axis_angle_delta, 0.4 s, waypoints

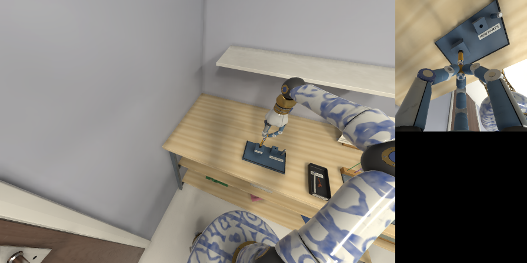R 569 61 165, 0 0 -100, -87 -49 0, 9, tips 0 -12 146, 10 5 146, -12 7 146. Base. Camera 12 184 694, 61 28 -74, 41 -91 0

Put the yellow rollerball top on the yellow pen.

position: 0.0 0.0 -1.1; gripper: 0.0; thumb: 0.0 0.7 -0.3; index: -1.0 -0.6 -0.6; middle: 1.1 -0.5 -0.6
base: 0.0 0.0 0.0
